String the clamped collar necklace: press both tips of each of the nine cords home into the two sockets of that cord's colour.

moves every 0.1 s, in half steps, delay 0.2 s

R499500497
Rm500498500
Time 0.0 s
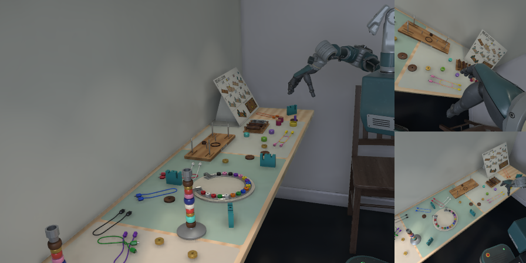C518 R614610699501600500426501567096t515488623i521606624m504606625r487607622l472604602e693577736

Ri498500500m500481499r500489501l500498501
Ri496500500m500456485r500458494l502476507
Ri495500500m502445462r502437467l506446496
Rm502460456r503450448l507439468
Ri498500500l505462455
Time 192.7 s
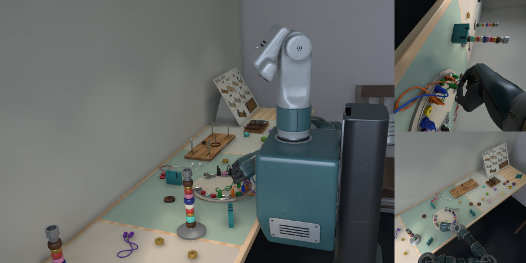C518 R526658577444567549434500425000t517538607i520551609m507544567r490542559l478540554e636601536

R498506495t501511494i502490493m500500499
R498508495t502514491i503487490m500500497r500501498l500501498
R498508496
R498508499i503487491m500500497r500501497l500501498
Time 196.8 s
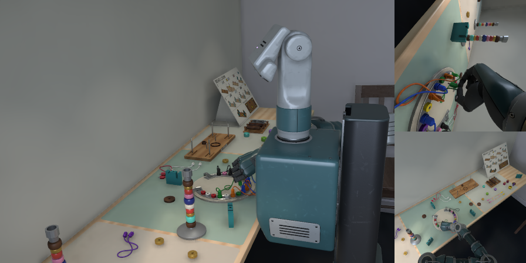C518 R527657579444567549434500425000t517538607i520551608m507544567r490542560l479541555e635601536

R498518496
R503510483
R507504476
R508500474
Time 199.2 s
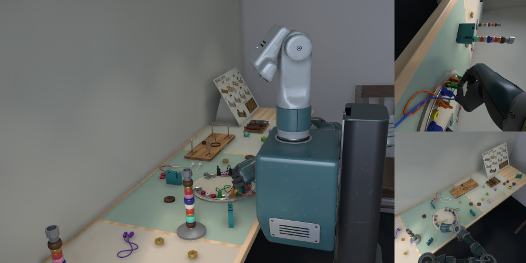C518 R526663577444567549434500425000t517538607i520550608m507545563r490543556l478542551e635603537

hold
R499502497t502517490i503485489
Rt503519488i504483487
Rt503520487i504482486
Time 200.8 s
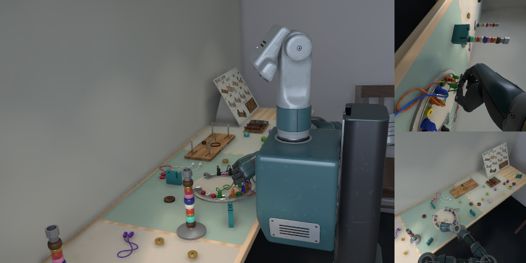C518 R526658576444567549434500425000t517538607i520550608m507544566r490542559l478540553e636601535

R498504499t501510495i501492494
R497506498t502514492i503488491m500500499r500500499l500500499
R497508498t502515492i503487491m500500497r500501497l500501498
R497508498
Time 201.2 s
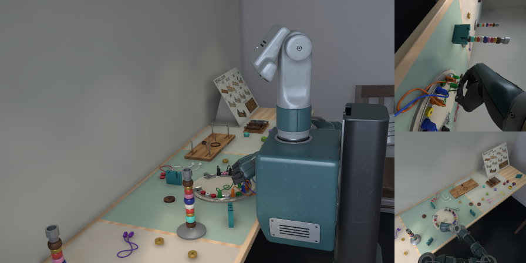C518 R526659576444567549434500425000t517538607i519550608m507544568r490542560l478540554e636601536

R497508498m500500497r500501497l500501498
R496506500t502514491m500501498
R496506500
R496508500
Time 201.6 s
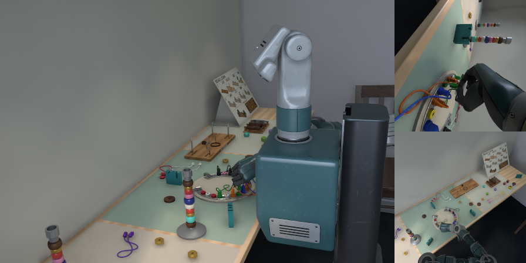C518 R526660576444567549434500425000t517539607i519550608m507544564r490543557l478541552e635602536

R498510499
R501510498
R503512499t502515490i503486489
R502512501t503518488i504484487
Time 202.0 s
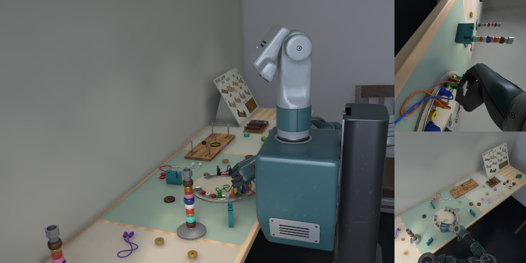C518 R525662576444567549434500425000t517539607i519550608m507545563r490543556l478541551e635603537

R502512501t503520486i504482485
Rt504522485i505480484
Rt504524482i505478481
Rt505526480i506477479
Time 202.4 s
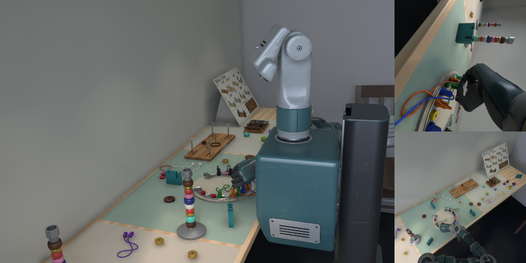C518 R525662576444566549434500425000t517539607i519550608m507545563r490543556l478541551e635603537

Rm500500499
hold
hold
R507518499
R509524500
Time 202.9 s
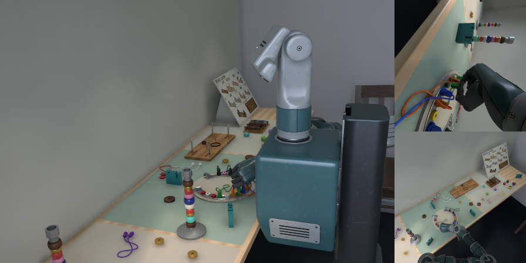C518 R525662577444567549434500425000t517540606i519550607m507545562r490543556l478541551e635603537

R510526499i506477480
R508528498t505524481
R506528497
R504526498
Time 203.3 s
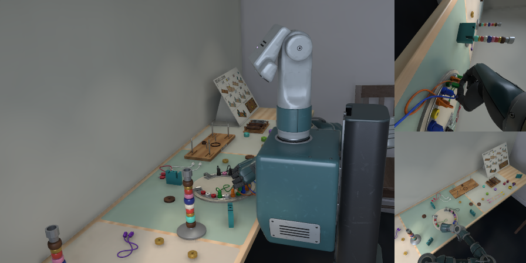C518 R526663577444566550434500425000t517540606i519550607m507545562r490543556l478541551e635604536

R503520495
R501512494
R497504494
R494500494e497494505
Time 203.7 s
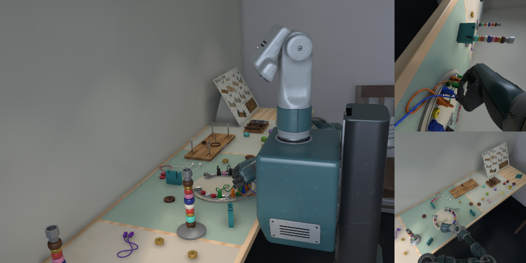C518 R526663577444567549434500425000t517540606i519550607m507545562r490543556l478541551e635604536

hold
R498502496
hold
hold
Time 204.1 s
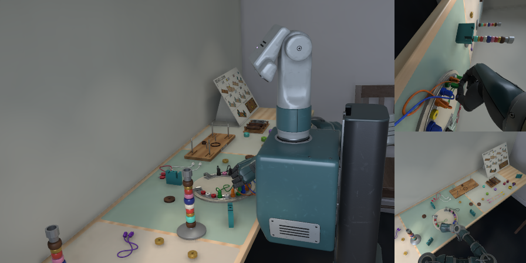C518 R526662577444567549434500425000t517540606i519550607m507545562r490543556l478541551e635602537

hold
hold
hold
hold
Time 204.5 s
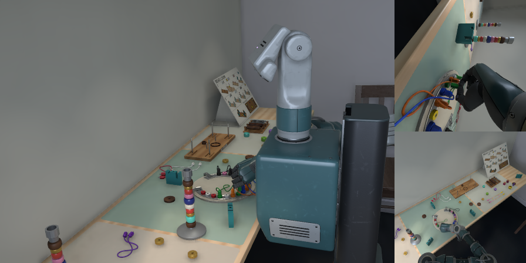C518 R526662576444567549434500425000t517540606i519550607m507545562r490543556l478541551e635602537

R503504499
R505504498
R505508498
R503512499
hold
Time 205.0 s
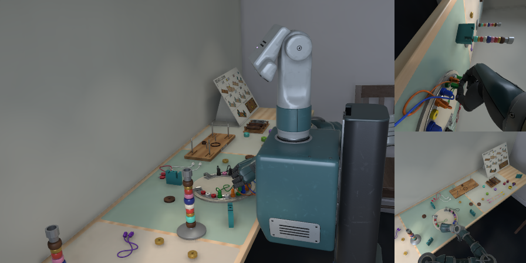C518 R526662576444567549434500425000t517540606i519550607m507545562r490543556l478541551e635602536

hold
hold
hold
hold
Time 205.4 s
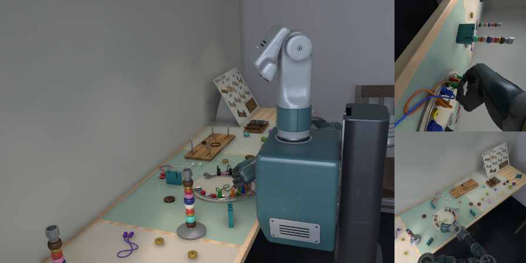C518 R526662577444566550434500425000t517540606i519550607m507545562r490543556l478541551e635603536

hold
hold
hold
hold
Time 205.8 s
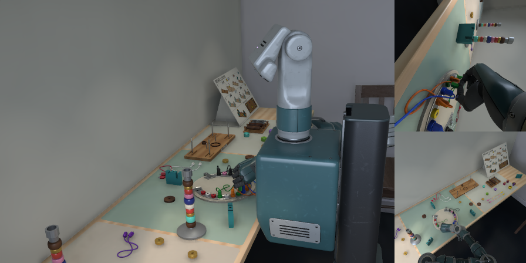C518 R526662577444566550434500425000t517540606i519550607m507545562r490543556l478541551e635602536

hold
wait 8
R499512497
R498514496
R499522497
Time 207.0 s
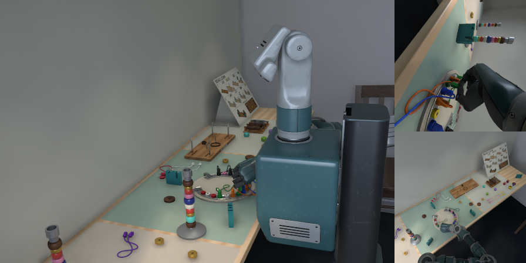C518 R526662577444566549434501425000t517540606i519550607m507545562r490543556l478541551e635602536

R501530498
R504534498
R505536496
hold
